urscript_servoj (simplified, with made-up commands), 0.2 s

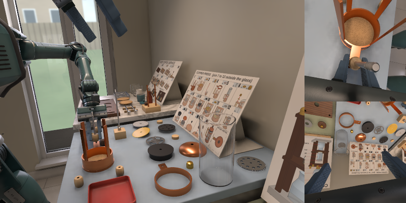R joints 122 76 -85 127 -77 84 -151, 393 -254 413, 50 24 -83, -44 90 0, 110. L joints 89 42 -124 120 -103 30 -11, 339 59 65, 0 -52 -85, -100 0 0, 25. Torso joints 436. Base. Camera 367 -678 367, 26 93 -24, 96 -29 -6
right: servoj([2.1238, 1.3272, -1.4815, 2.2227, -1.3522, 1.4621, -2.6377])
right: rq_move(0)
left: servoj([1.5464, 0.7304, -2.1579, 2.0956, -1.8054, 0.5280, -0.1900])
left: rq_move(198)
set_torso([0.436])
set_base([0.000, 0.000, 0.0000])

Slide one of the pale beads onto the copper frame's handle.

right: servoj([2.1257, 1.3258, -1.4801, 2.2203, -1.3503, 1.4639, -2.6385])
left: servoj([1.5318, 0.7235, -2.1640, 2.0828, -1.8224, 0.5165, -0.1861])
left: rq_move(168)
set_base([0.000, 0.000, -0.0001])
